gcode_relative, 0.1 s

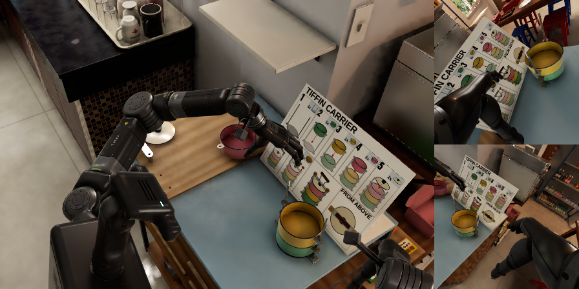R 585 -228 256, -11 27 -96, 92 39 0, 96, tips 15 -12 123, 21 106 124, 4 106 125, -13 107 122, -28 104 102. L 613 189 153, 0 -1 -100, -81 59 -1, 96, tips 16 27 114, 21 -120 114, 4 -122 115, -13 -122 112, -29 -118 91. Base. Camera 111 -484 1088, 30 62 -73, 90 -43 1

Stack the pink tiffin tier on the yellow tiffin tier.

T2 G91 G1 X-0.1 Y15.6 Z-4.4 A0.4 B-0.2 C-4.2 S96.0
